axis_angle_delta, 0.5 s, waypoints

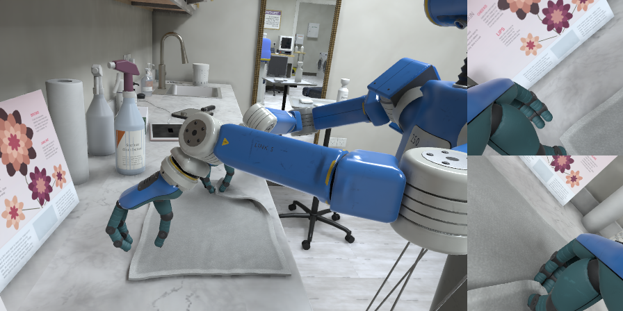R 603 -114 933, 2 0 -100, 99 17 2, 13, tips 15 31 124, 21 60 125, 4 58 125. L 722 236 990, 0 0 -100, -99 -10 0, 38, tips 15 -20 124, 21 -73 125, 4 -73 125. Base. Camera 595 762 1349, -4 -94 -34, -100 1 8

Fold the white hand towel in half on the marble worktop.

right position: -0.6 -0.1 -0.2; gripper: 0.0; thumb: 0.0 0.9 0.1; index: 0.0 -1.0 0.0; middle: 0.0 -1.0 0.0
left position: 0.0 0.0 0.0; thumb: 0.1 0.0 0.0; index: 0.0 0.0 0.0; middle: 0.0 0.0 0.1
base: 0.0 0.0 0.0
